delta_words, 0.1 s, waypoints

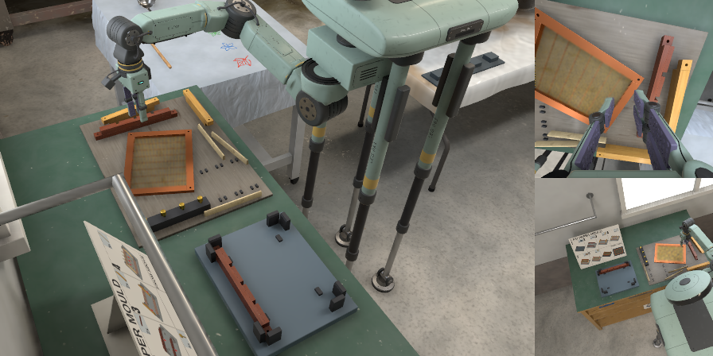R -330 878 1149, 1 100 -1, -64 1 77, 31. Base. Camera 990, 3 70 71, 100 -4 0

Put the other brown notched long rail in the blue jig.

R left 24 down 7 away 42 cw 7 B500500500
